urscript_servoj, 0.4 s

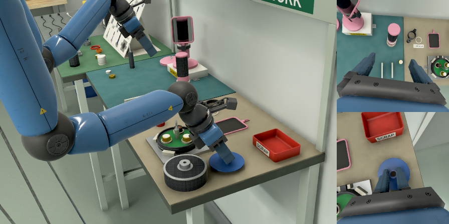R joints -14 1 90 -10 -63 -159, 540 -133 32, 49 -3 -87, -7 -100 -1, 24. L joints 23 5 117 16 -97 153, 514 337 205, 48 -9 -87, -17 -99 1, 94. Torso joints 755. Base. Camera 118 -891 616, 30 84 -46, 92 -38 -8
servoj([-0.2485, 0.0163, 1.5762, -0.1666, -1.1048, -2.7831]) # right
rq_move(191) # right
servoj([0.4067, 0.0854, 2.0505, 0.2753, -1.6947, 2.6629]) # left
rq_move(0) # left
set_torso([0.755])
set_base([0.000, 0.000, 0.0000])

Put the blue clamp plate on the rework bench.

servoj([-0.2494, 0.0165, 1.5459, -0.1700, -1.0730, -2.7768]) # right
rq_move(115) # right
set_base([0.000, 0.000, -0.0003])
